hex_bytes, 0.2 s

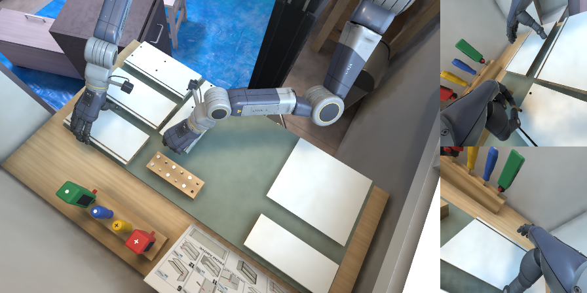R -320 758 351, 2 100 -6, -56 -4 -83, 96, tips 15 -26 115, 21 121 114, 4 122 115, -12 122 112, -29 118 91. L -82 778 302, -3 100 0, 91 3 41, 0, tips 17 -36 106, 19 -54 108, 7 -45 65, -10 -42 57, -22 -41 52. Base. Camera 840, 7 93 35, 100 -7 0

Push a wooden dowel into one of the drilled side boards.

8008008008008008000008008008008008008008008008008008008008008008008048048247F58187FEFFA800800800800800800800800800800800800800800800800800800
